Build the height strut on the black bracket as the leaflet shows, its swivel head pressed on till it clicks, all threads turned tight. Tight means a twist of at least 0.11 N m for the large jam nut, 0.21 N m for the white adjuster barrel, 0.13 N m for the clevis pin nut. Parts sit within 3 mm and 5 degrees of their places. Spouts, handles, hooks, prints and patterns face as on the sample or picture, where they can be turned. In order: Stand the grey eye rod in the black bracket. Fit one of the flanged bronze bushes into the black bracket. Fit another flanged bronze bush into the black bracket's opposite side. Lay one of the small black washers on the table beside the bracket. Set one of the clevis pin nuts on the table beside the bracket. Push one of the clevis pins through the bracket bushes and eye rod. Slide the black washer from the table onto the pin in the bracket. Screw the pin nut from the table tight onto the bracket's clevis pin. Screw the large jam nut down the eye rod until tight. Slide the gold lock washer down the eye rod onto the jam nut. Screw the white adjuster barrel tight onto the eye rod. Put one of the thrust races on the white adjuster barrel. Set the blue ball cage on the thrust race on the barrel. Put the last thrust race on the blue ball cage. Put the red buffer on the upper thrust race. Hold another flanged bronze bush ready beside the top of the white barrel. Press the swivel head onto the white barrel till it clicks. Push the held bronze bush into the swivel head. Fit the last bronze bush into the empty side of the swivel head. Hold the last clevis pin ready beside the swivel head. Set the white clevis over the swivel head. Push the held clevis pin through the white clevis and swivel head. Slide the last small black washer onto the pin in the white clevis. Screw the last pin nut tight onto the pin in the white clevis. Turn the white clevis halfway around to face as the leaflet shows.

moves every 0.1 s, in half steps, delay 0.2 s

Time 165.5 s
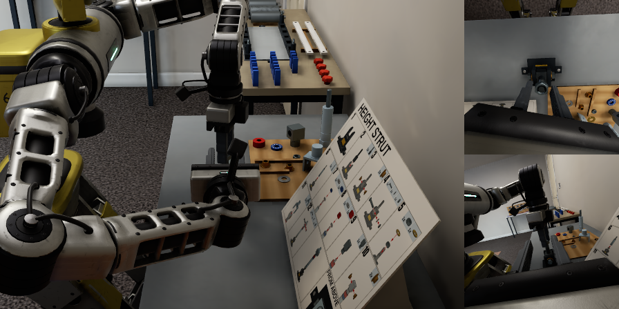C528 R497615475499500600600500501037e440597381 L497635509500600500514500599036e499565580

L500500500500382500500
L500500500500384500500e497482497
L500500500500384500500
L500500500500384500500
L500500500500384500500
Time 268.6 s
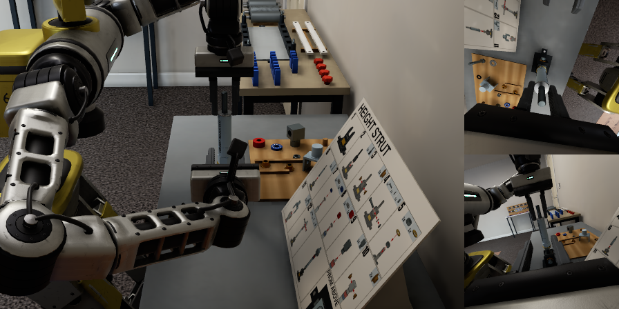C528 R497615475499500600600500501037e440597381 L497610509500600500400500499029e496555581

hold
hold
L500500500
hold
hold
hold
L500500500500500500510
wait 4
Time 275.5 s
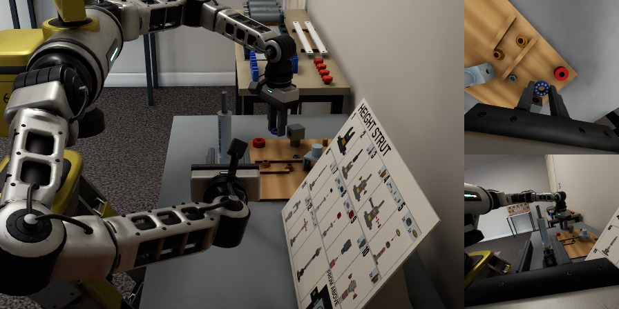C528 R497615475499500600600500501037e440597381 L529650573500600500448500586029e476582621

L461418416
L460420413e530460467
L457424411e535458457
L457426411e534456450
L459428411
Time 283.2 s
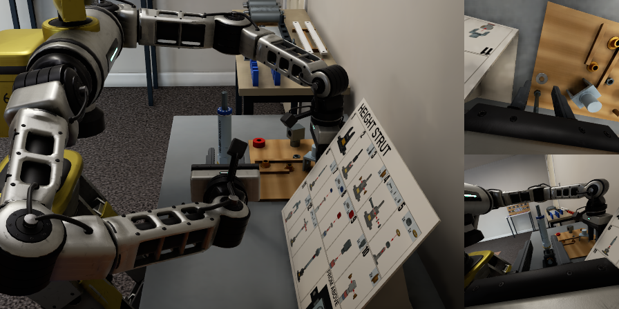C528 R497615475499500600600500501037e440597381 L550653520500600500498500600042e501587572

hold
hold
L500506500500500500493
L498514501
L498528501
L498536501
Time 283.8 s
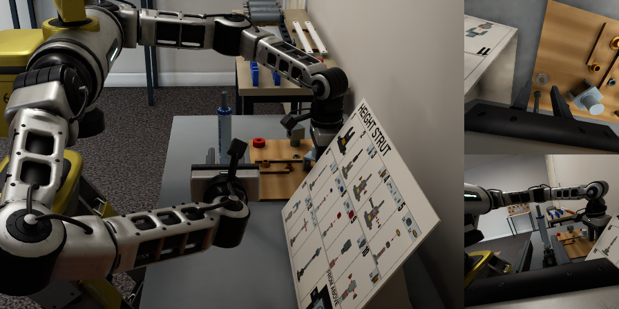C528 R497615475499500600600500501037e440597381 L550654520500600500498500600035e501588572

L500534500
L500528500
L500520500
L500512500
L500506500
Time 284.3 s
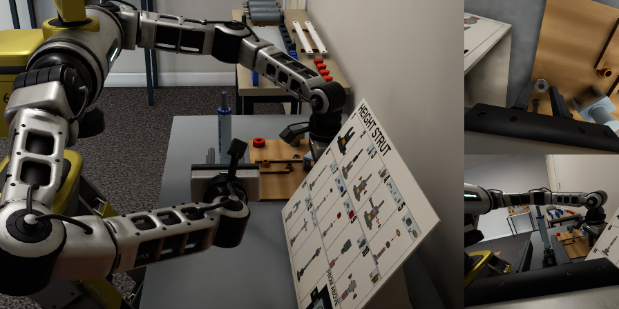C528 R497615475499500600600500501037e440597381 L550662521500600500498500600035e500592571

hold
hold
L500502500500500500465
hold
hold
hold
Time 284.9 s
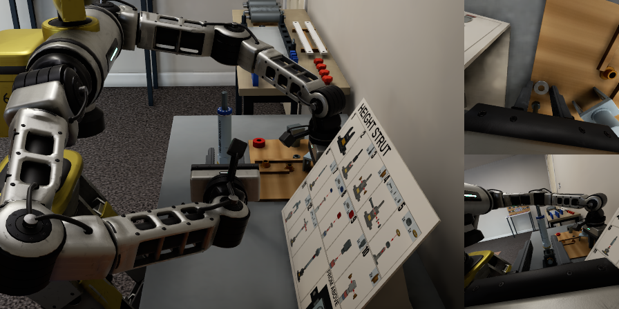C528 R497615475499500600600500501037e440597381 L550664521500600500498500600030e500593571

hold
L500490500
L500474500
L500448500
L497426499
L496404500
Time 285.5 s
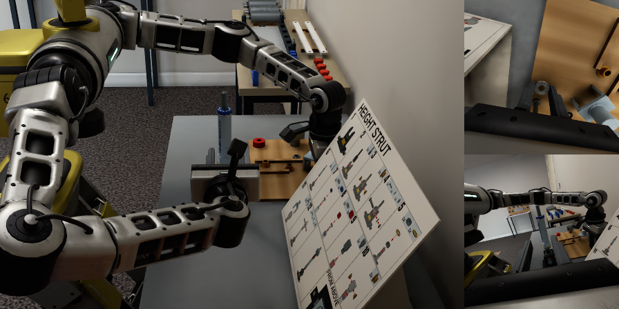C528 R497615475499500600600500501037e440597381 L550661521500600500498500600029e500591571

L488390496
L467390491
L446396489
L430404484e492444524
L418412482
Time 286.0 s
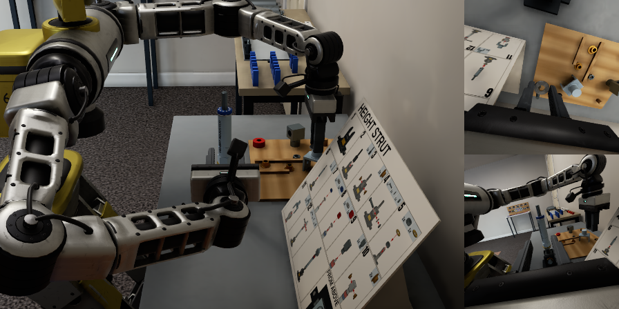C528 R497615475499500600600500501037e440597381 L545632519501600500498500600029e501578576

L411418481
L406424478
L404428479
L406430478
L415438479
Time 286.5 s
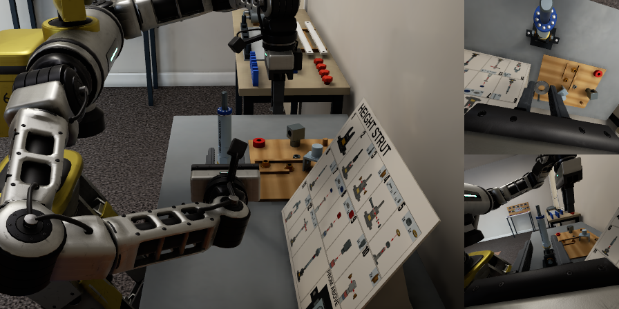C528 R497615475499500600600500501037e440597381 L521608514501600500498500600029e498564582

L426448481
L446462487
L465478492
L481496496e497490497
L495508498e498496501
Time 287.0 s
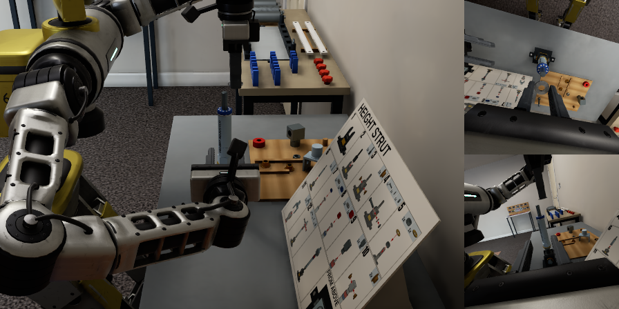C528 R497615475499500600600500501037e440597381 L501594509501600500498500600029e496555580

hold
hold
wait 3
L496502500
L491504499
L487506499
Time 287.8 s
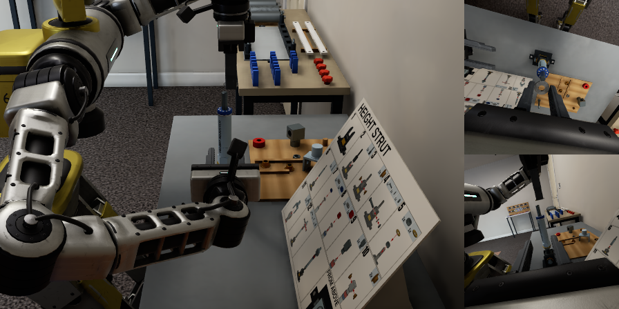C528 R497615475499500600600500501037e440597381 L500595509500600500498500600029e496554580

L485508499
L489510500
L496512500
L500514500
L500512500
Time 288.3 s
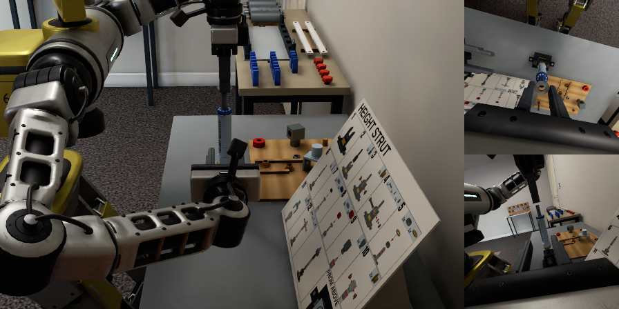C528 R497615475499500600600500501037e440597381 L497596509500600500498500600029e496554580

L500510500
L500508500
hold
hold
L500500500
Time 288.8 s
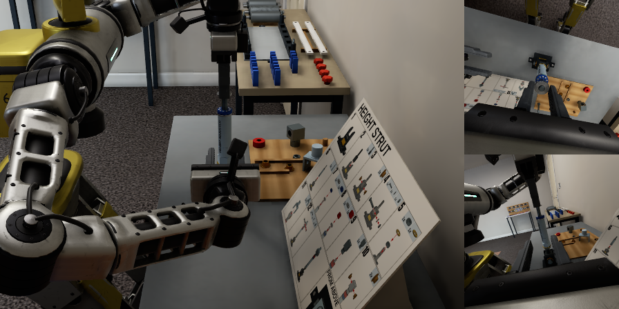C528 R497615475499500600600500501037e440597381 L497600509500600500498500600029e496556580

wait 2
L500502500
L500506500
L500512500
L500518500
L500522500
L500522500
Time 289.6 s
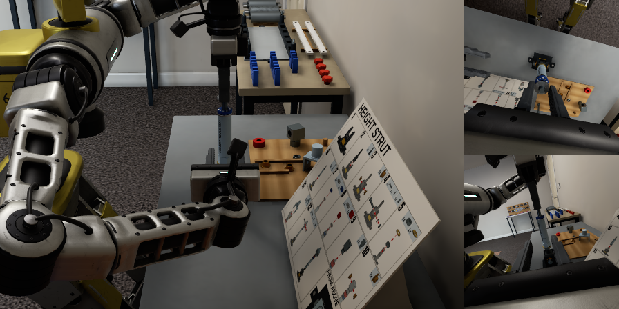C528 R497615475499500600600500501037e440597381 L497601509500600500498500600029e496557580

L500520500
L500516500
L500510500
L500506500
hold
